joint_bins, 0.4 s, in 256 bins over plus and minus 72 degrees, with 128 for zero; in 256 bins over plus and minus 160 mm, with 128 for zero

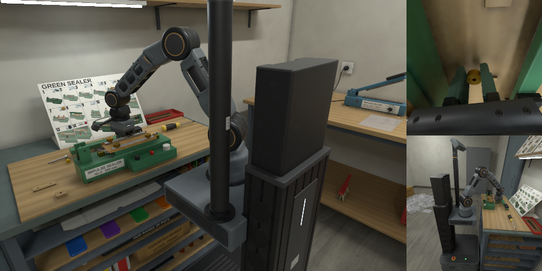R joints -26 23 107 0 49 -71, 454 192 48, 1 1 -100, 99 12 1, 22. Torso joints 430. Base. Camera -452 576 467, 68 -62 -39, -68 -74 -2

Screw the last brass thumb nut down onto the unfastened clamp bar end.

128 114 127 129 144 58 32 128 128 128 128
